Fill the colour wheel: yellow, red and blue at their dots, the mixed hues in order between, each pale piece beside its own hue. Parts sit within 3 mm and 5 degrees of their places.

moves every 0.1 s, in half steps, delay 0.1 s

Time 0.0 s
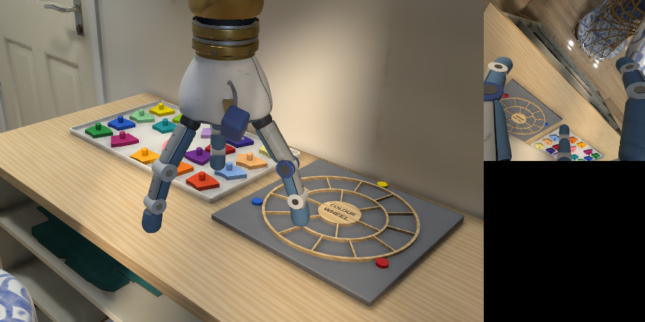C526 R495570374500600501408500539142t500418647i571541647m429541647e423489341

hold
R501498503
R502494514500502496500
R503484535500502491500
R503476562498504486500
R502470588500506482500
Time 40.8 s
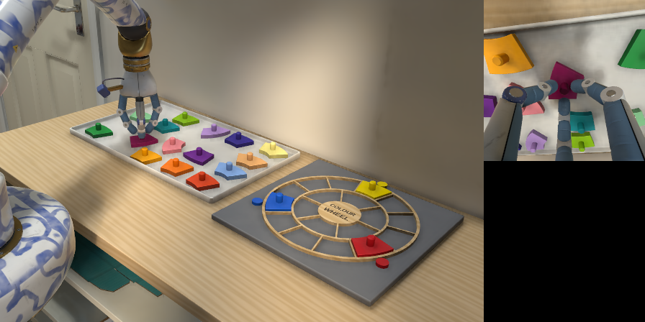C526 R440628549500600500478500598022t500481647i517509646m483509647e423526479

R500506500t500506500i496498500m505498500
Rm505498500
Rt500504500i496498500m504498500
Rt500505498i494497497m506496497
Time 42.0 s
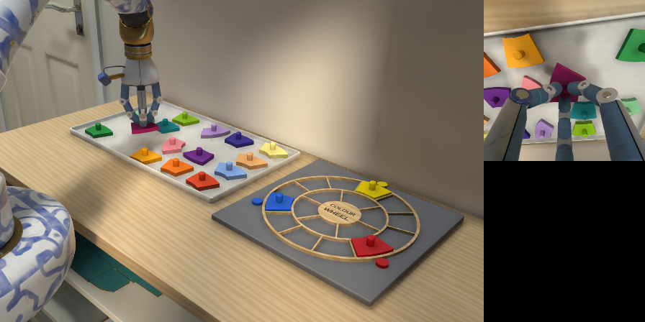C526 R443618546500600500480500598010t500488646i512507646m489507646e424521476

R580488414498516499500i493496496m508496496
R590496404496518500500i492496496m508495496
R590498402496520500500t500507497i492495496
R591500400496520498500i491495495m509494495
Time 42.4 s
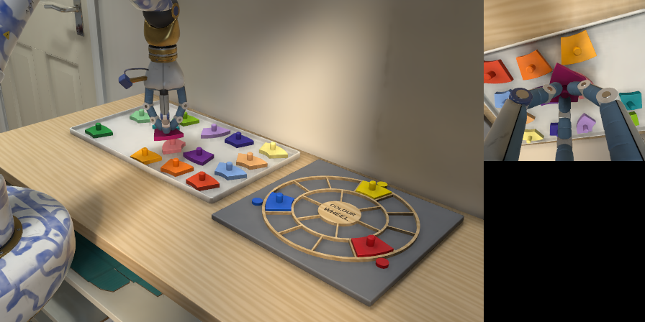C526 R461616527501600498493502600009t500488646i512507646m489507646e428512466

R591500400496520498500m509495495
R590498402496520500500
R590498402496520500500i492495496
R591500400496518498500
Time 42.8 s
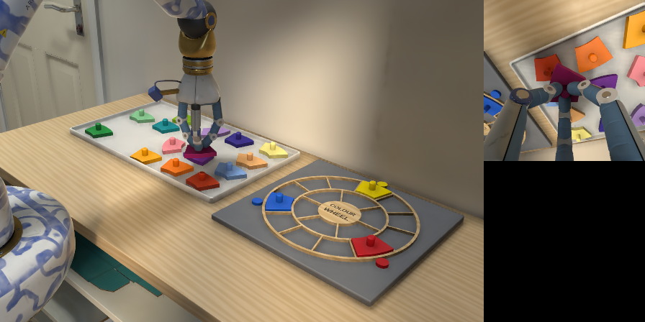C526 R480616505501600496508504600009t500488646i511507646m489507646e436508457

R590500402498518499500t500506497i493495496m508496496
R590500402497520501500
R590500402496520500500i493496496m507496496
R590498402496520498500
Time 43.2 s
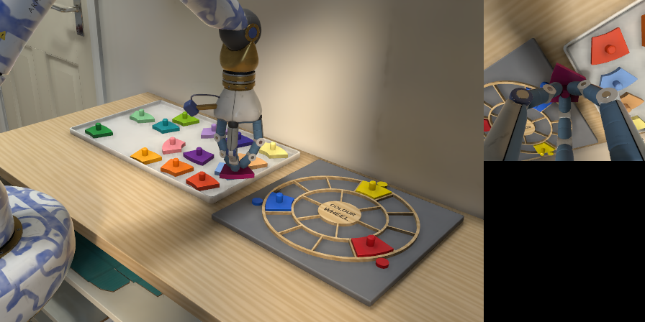C526 R500616483500600495522505597009t500488646i512506646m490507646e444507449

R590498402496520498500
R592500403496518498500
R590500402496518498500
R588500403498520499500
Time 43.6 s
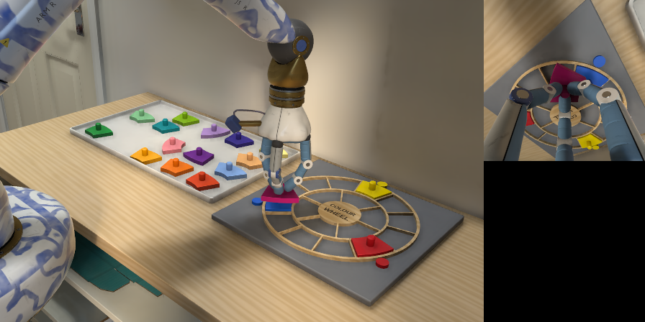C526 R521616462499600492536507593009t500488646i512507646m489507646e454511442

R583500409497518501500i492495496m508495496
R575504421497516501500
R551520445498510499500
R529534468499506497500
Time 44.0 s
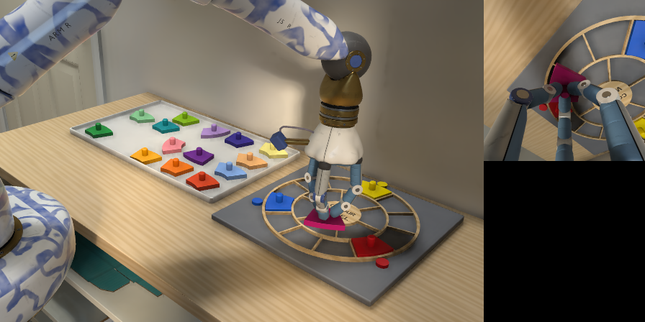C526 R538617443497600491548509587009t500488646i512507646m489507646e465520435

R513532486
R504524497
R499512502
hold
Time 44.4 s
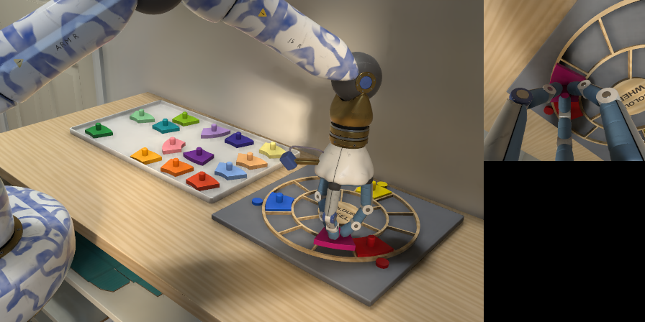C526 R540623440498600491549509587009t500488646i512507646m489507646e470524433

hold
hold
R501506498497502501500
R501510498
R504512502
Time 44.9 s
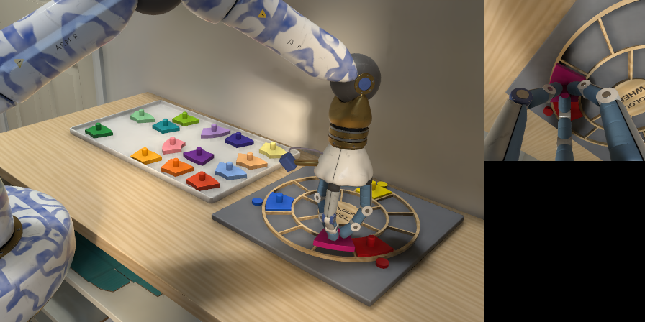C526 R540624440498599490550510586009t500488646i512507646m489507646e470525434

R504510506t500504498i495497497m505497497
R501510503508500497500t500502499i498499499m502499499e499500497
R499508497515500496500t500499500i501500500m499500500
R498504495513500497500t500499500i501501500m499501500
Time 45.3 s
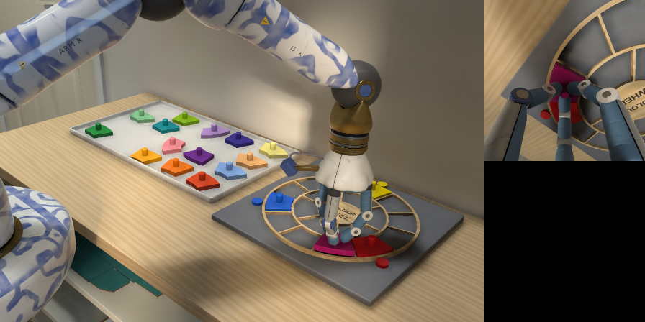C526 R541627441498600492550508586010t500488646i512507646m489507646e470526434

R499504497507500499500t500498500i502501500m498501500
Rt500498500i502501500m498501500
Rt500497500i503502500m497502500
Rt500496500i502501500
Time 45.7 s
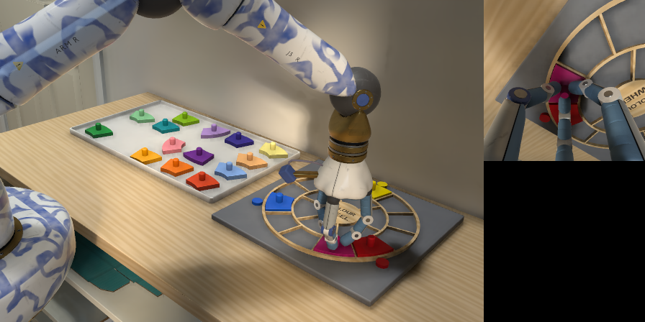C526 R541627441499600498550502587015t500485647i514508646m487508646e470525431

Rm498501500
R500498500m498501500
R500488500t500499500
R498476499m499500500
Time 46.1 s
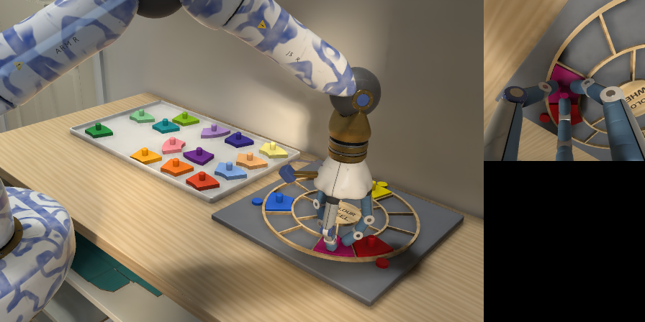C526 R540627441499600498550502587020t500482647i516509646m485509646e470525431

R493458505
R482448518i501501501
R458460540
R436480558500502500500
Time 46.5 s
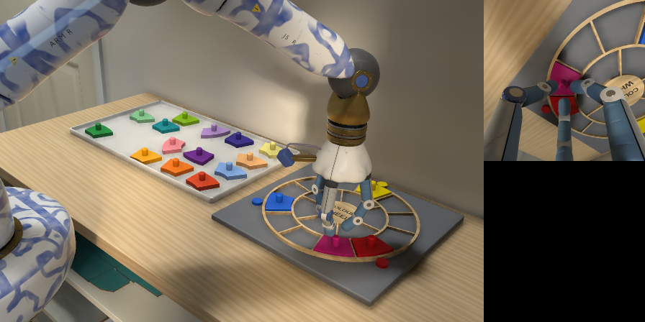C526 R539619442499600498550502587021t500481647i516509646m484509646e467520432

R418492576
R409498585500502500500
R406500587499504497500
R405500589
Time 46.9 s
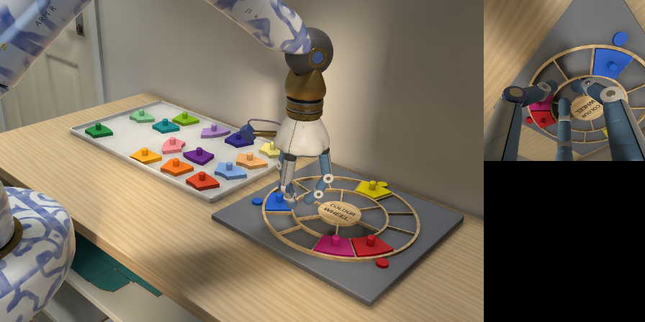C526 R522617458500600498551501586022t500481647i517510647m484509646e456511438

R405498589500502500500
R407500586
R407500586500502500500
R406500587500504500500
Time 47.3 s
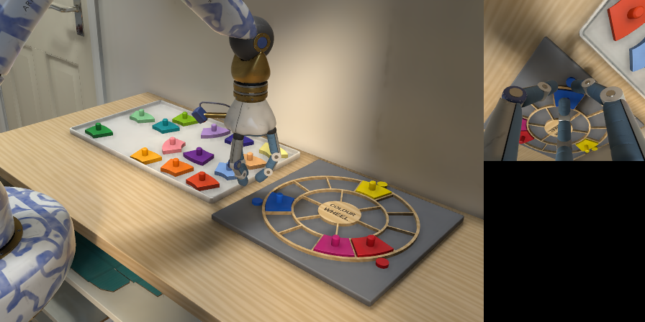C526 R501617477501600498553501585022t500481647i517510647m484509646e444506445

R405500589
R405500589500502500500
R406500587500502500500
R406500587500502500500
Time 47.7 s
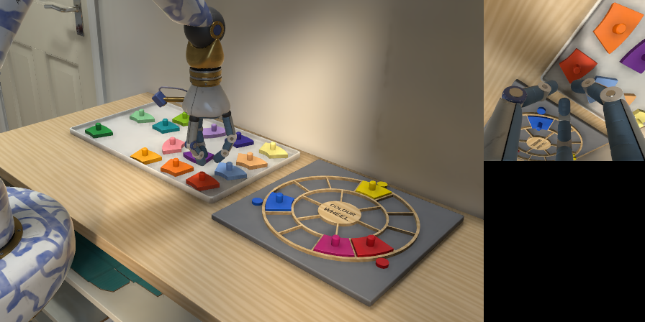C526 R481617496502600497555501584022t500481647i517510647m484509646e433504453

R408500588500502500500
R408500588501504498500e453512541
R406500587e452516543
R406498587e456522541
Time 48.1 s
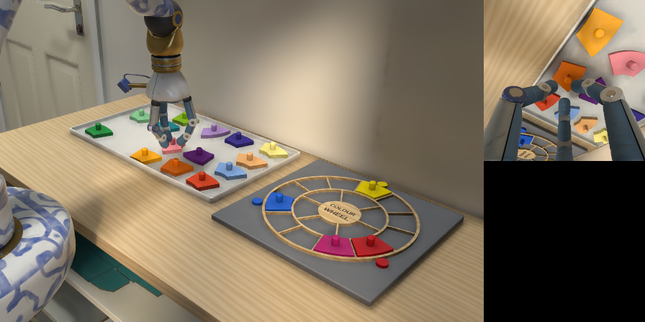C526 R460617515503600497557501582022t500481647i517510647m484509646e423506461

R405500589502502501500
R405500589500504500500
R406500587
R408500588501502498500
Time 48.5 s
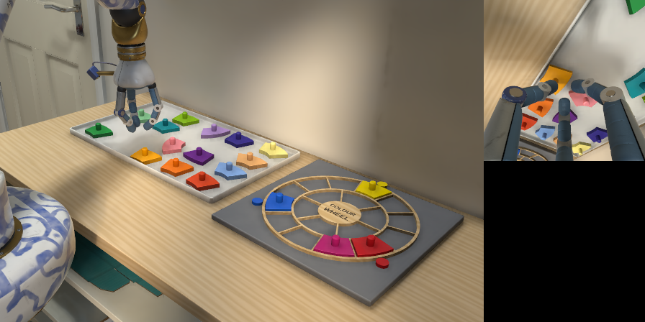C526 R439617535503600496558501581022t500481647i517510647m484509646e414513471

R409500587
R410504583503502499500
R425516570
R443528552502502501500
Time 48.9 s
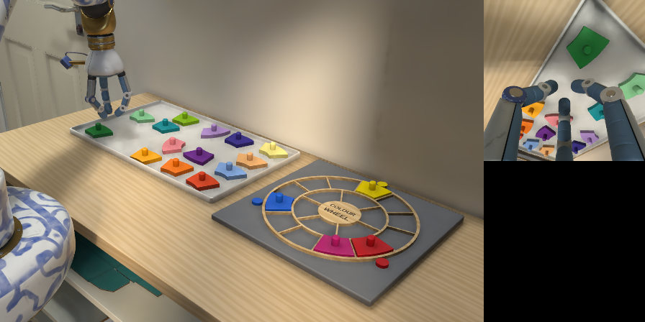C526 R419617553504600496560501580022t500481647i517510647m484509646e405524481

R469528532
R487522514
R496512503
hold
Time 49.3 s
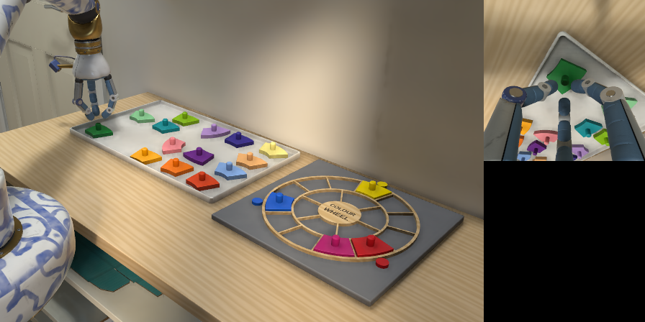C526 R411623561504600496560501580022t500481647i517510647m484509646e402534487

hold
hold
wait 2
R503498499
hold
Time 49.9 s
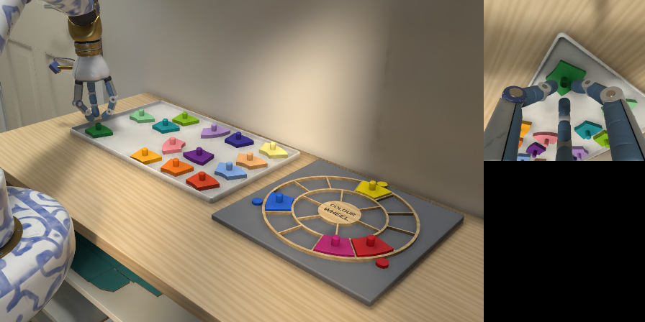C526 R411623561503600497560501580022t500481647i517510647m484509646e402534487

hold
hold
R498506499
R498516499
R498524499
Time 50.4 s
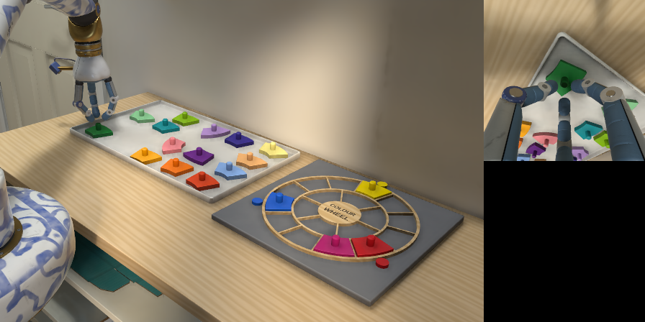C526 R411624561503600497560501580022t500481647i517510647m484509646e402534487

R498526499
R500520500
R500512500t500503500i497498500m502499500
R500506500t500505500i495497500m504498500
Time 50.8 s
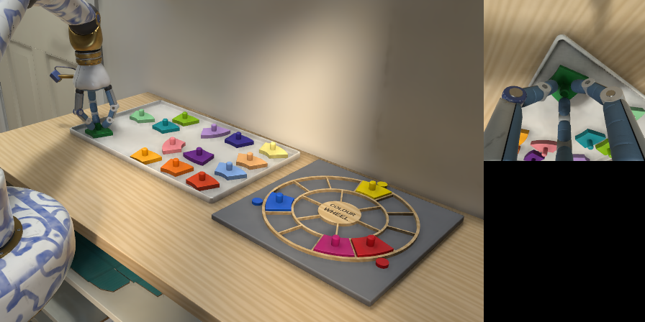C526 R410629561504600496560501580022t500481647i517510647m484509646e402536488

Rt500505500
Rt500504500i496498499m504498500
Rt500505498i493496496m506496497
Rt500510495i487492492m512493493
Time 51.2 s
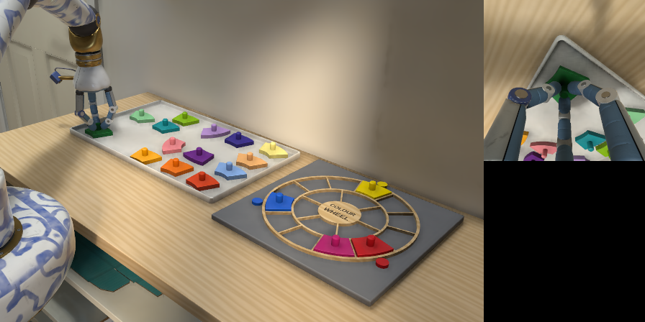C526 R410629561503600497560501580012t500487647i512507647m487508647e402536488

R500498500t500511494i485491491m514491491
R500488500t500510495i487493493m513493493
R503474499
R512452495501498498500m513493493
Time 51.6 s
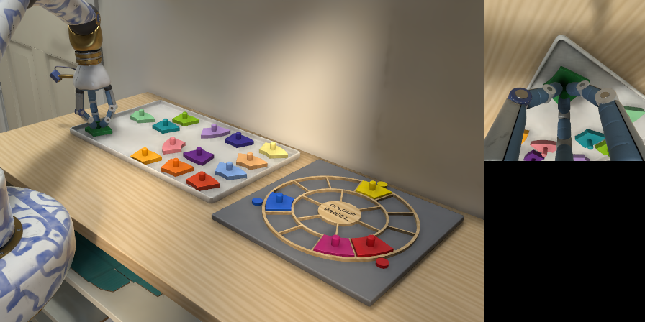C526 R410628561503600497560501580009t500488646i510506646m489506646e402536488

R524438487501494498500i488493493
R551448474500486500500
R580468459500480500500
R602486447500476500500
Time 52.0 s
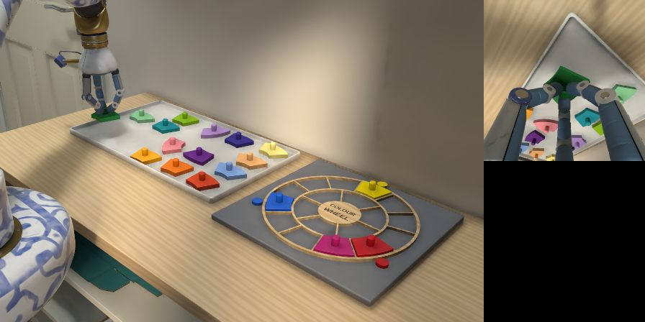C526 R419617557504600498554499584009t500488646i510506646m489506646e404528483

R611494441501472498500t500509495m512494493
R617498439501470498500
R617500439501470498500
R619500440501470498500
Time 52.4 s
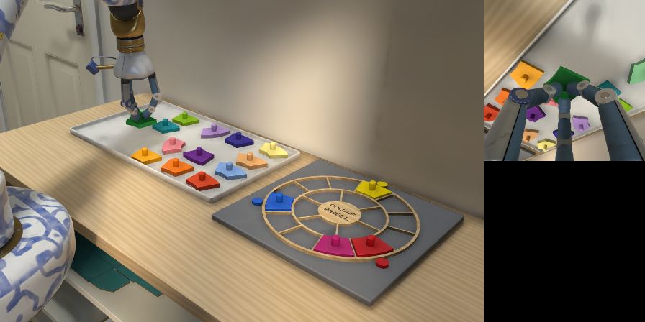C526 R443616545505600500535498593009t500488646i510506646m489507646e416518476

R617498439501472498500
R616498441502472501500t500510495m513493493
R617500439502470501500
R617500439501470498500
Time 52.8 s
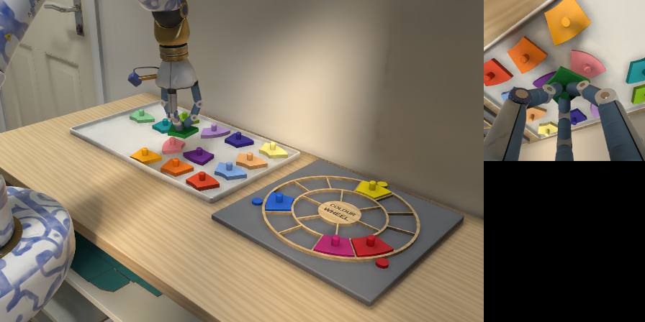C526 R469616532505600503514496599009t500488646i510506646m489507646e429514468

R617500439501470498500
R616500441503470499500
R619500440502472501500
R617498439502472501500
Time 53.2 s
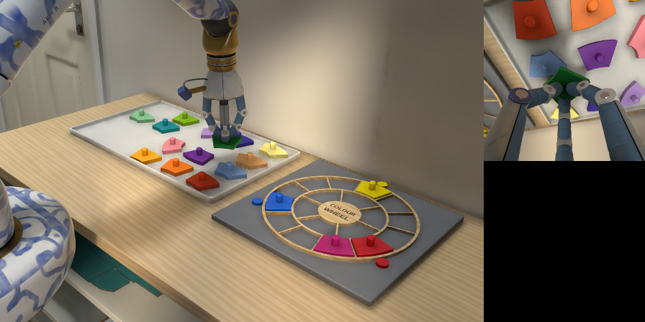C526 R494616519505600506492494599009t500488646i510506646m489507646e444515460

R616500441503470499500
R616500441503470499500
R616500441502472501500
R607500446502474501500
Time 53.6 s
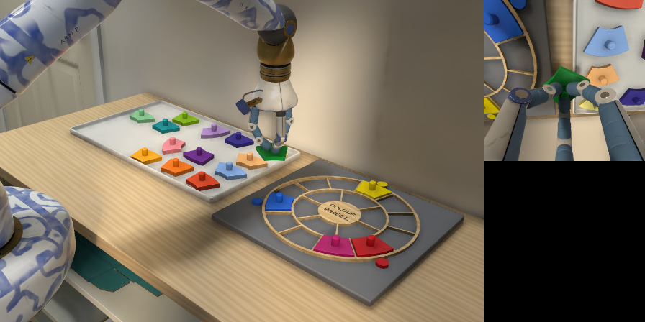C526 R520616506502600509470493595009t500488646i510506646m489507646e458523452

R593504452503476499500
R562520468501484498500
R537536483501492498500
R514534494501496498500
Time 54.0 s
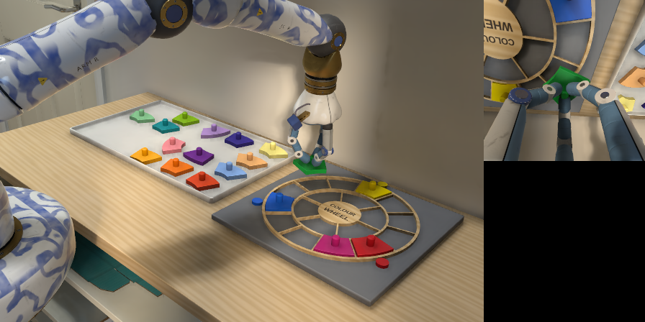C526 R537619497501600510456491590009t500488646i510506646m489507646e470535447

R504522497
R500510500
R499504502
hold
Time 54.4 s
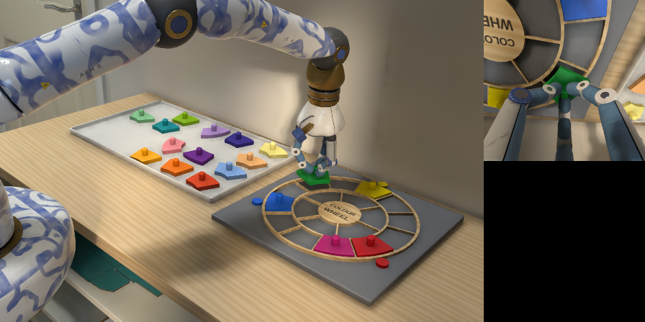C526 R538623496501599510455491589009t500488646i510506646m489507646e472539446

hold
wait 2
R498506499500498500500
R498512499500494500500
R500512496
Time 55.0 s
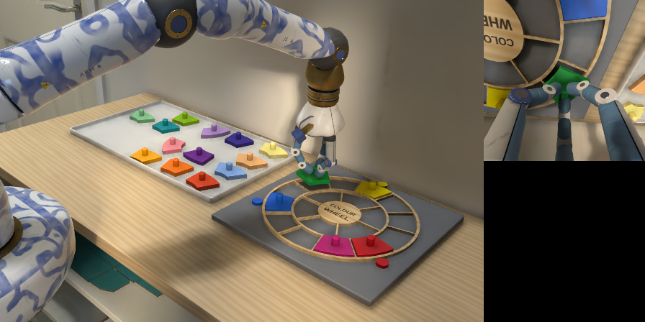C526 R538623497501599510455491589009t500488646i510506646m489507646e472539447

R501510494498498499500t500507497i491495496m509494495
R501508498493500496500t500502499i497498499m503498499
R498508504487500496500t500499500i501500500m499500500
R498506504488500497500i501501500m499501500
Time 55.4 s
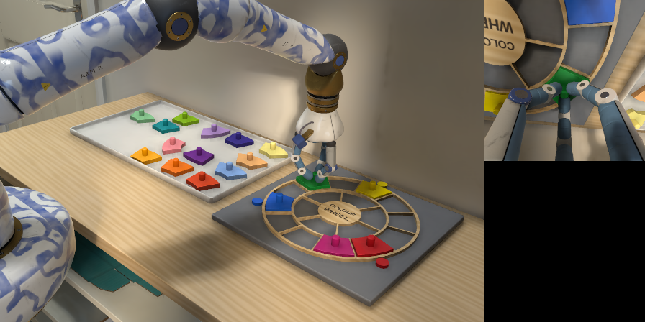C526 R538626496502600508453494588009t500488646i511506646m488507646e472540447

R499504502493500496500t500499499i501501499m499501499
Rt500498499i502501499m498501499
Rt500497500i503501500m498502500
Ri502501500m498501500
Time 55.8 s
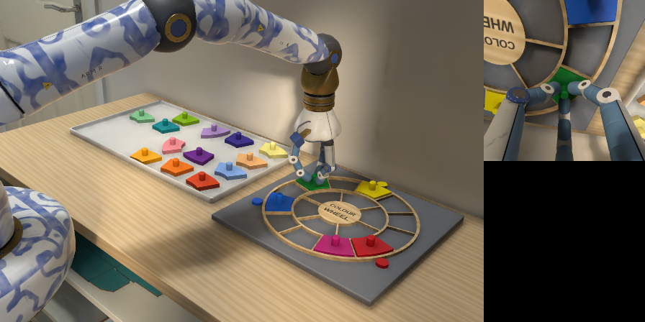C526 R538627496504600502453500588013t500486645i512507646m487508646e471541450

Rt500498501i502502501m499501501
Rt500498501i502502501m499501501
hold
R500492500t500498500m499500500
R500482500t500499500i501500500
R496466505500502500500
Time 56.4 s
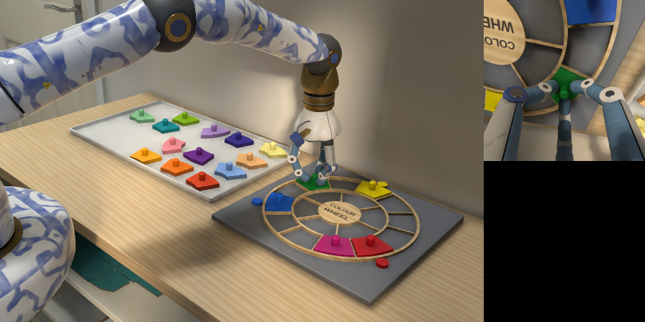C526 R538627496504600502453500588021t500482646i516509647m484509647e471541450

R490448515502504501500
R475448537503510499500
R457470566504518500500
R440488591507524499500
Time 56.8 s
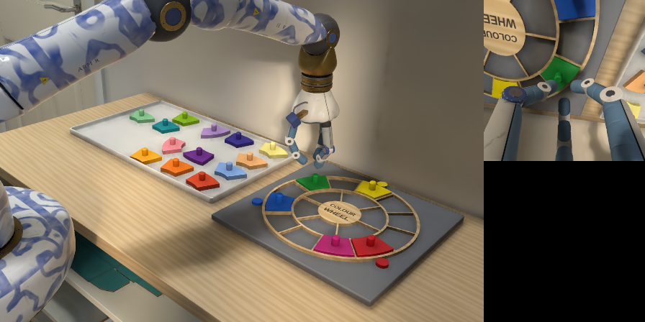C526 R535618500505600503456499590021t500481646i516509647m484509646e468537451

R429498603508526497500
R425500608510528498500
R426500611510530498500
R431500604508528497500
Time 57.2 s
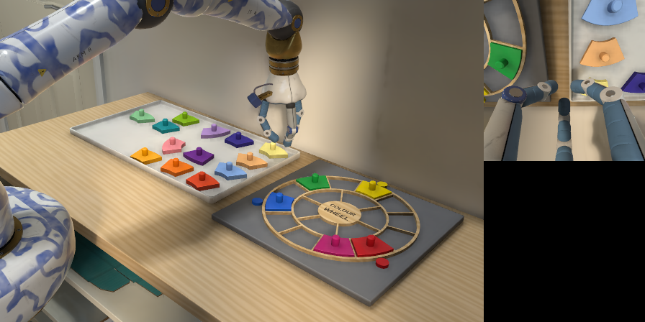C526 R521616522507599508474494597021t500481646i516509647m484509646e460535461

R436500594508524497500
R453500568505518498500
R474498539505510498500
R489500519503504499500
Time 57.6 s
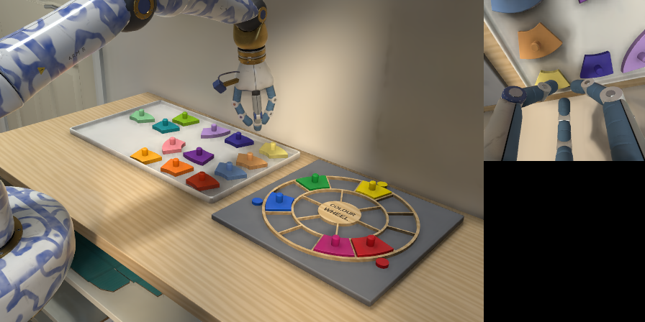C526 R508616541510599510492490599021t500481646i516509647m484509646e452540471

hold
hold
hold
hold
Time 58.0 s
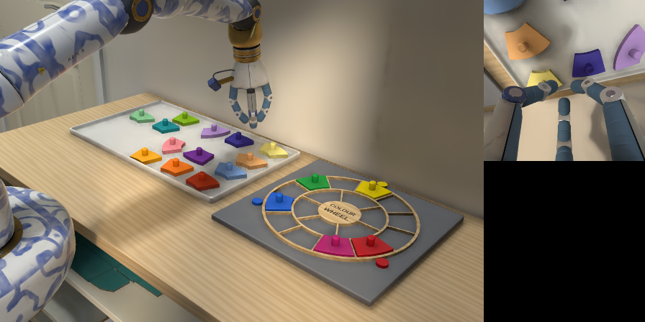C526 R506616544511599511494489599021t500481646i516509647m484509646e451540472

B500502500
B500508500
B500518500
B500527500
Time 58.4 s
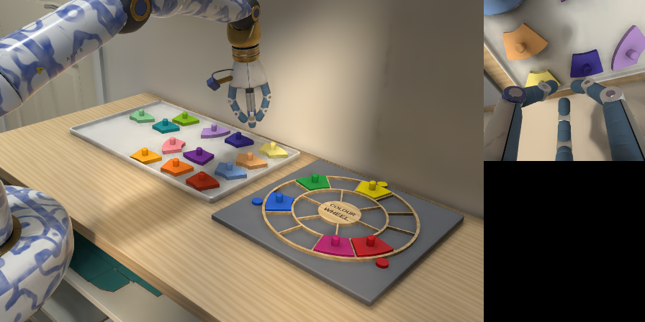C526 R505616545510599512494489599021t500481646i516509647m484509646e450540473

B500535500
B500542500
B500547499
B500550499
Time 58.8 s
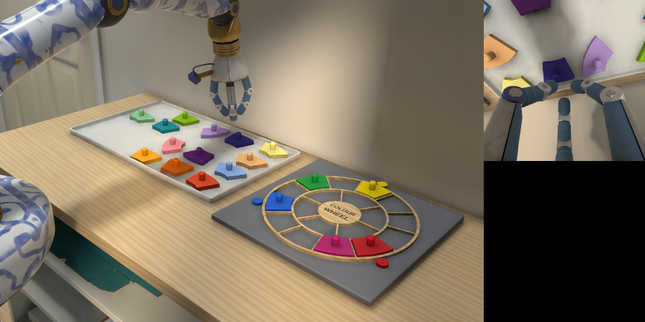C526 R493616556510599511494489599021t500481646i516509647m484509646e440540483

B500551500
B500551500
B500550500
B500546500
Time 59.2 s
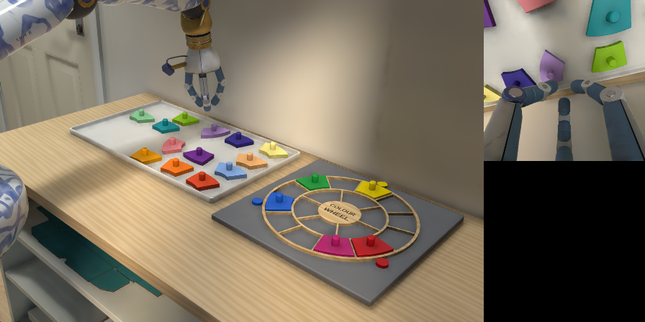C526 R476616571511599511494489599021t500481646i516509647m484509646e423540498

B500540500
B500533500
B500526500
B500516500
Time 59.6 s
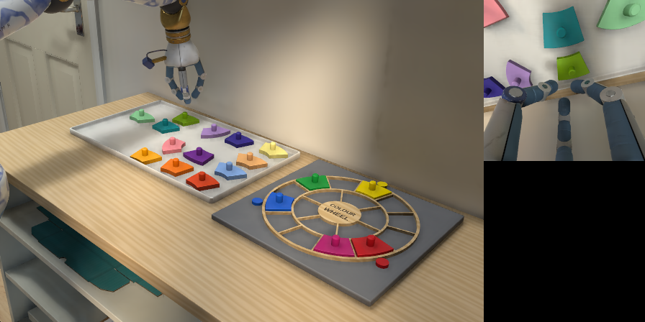C526 R464616582511599511494489599021t500481646i516509647m484509646e410540510

B500507500
hold
hold
hold
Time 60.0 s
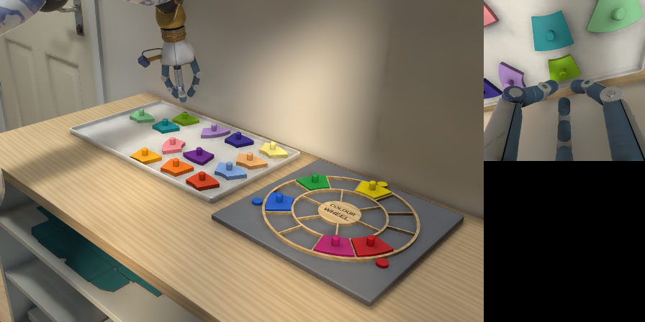C526 R462616584511599511494489599021t500481646i516509647m484509646e407540513

hold
R500512500
R502526501
R501532503
R502530501
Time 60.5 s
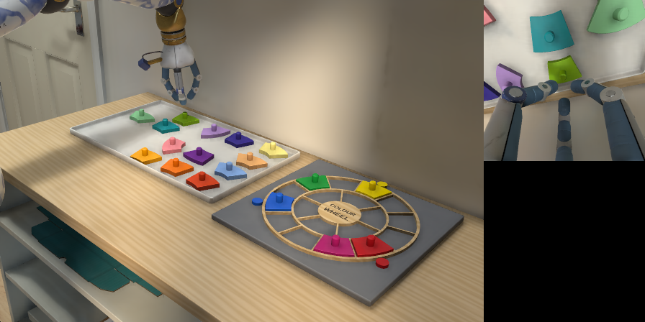C526 R462619584511599511494489599021t500481646i516509647m484509646e407542513

R500518500
hold
hold
R500500500
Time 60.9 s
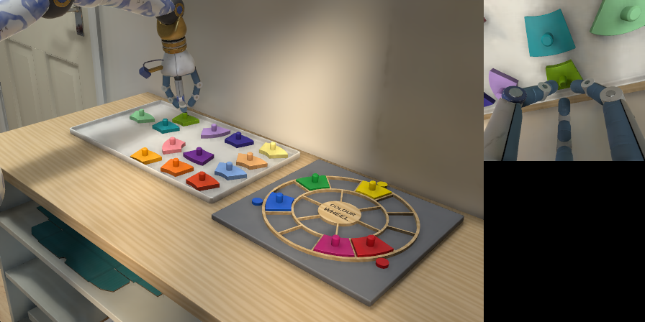C526 R462623584511599511494489599021t500481646i516509647m484509646e408543513

hold
R500506500
R500512500
R500520500
R501524498
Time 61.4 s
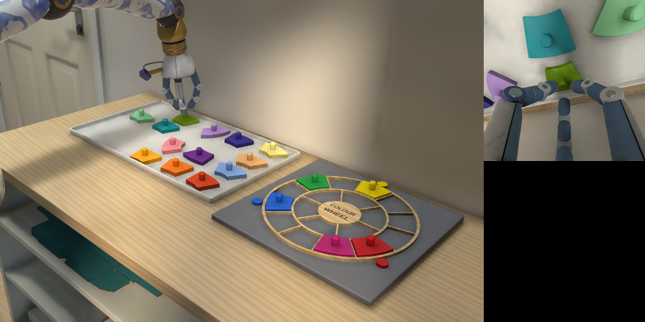C526 R462625584511599511494489599021t500481646i516509647m484509646e408544514

R501520498
R500512500t500502500i498499500m502499500
Rt500505500i496498500m504498500
Ri496498500
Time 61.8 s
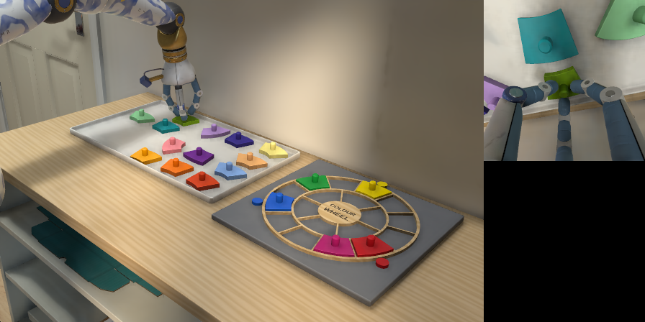C526 R462629584511599511494489599020t500482646i515509647m484509646e408546514

Rt500504500i496498500m504498500
Rt500505498i493496497m507496497
Rt500511494i486492491m514492491
R500498500i487493492m513492492
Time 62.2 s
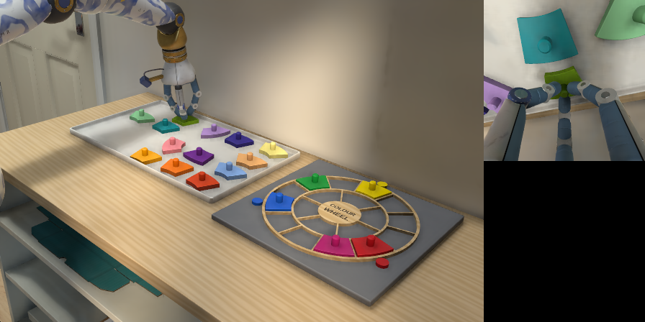C526 R462629584511599511494489599010t500487646i511506646m488507646e408546514

R500488500t500508496i490494494m510494494
R501474498
R508452488500494500500t500509496i490494494m511493494
R519436474501484498500
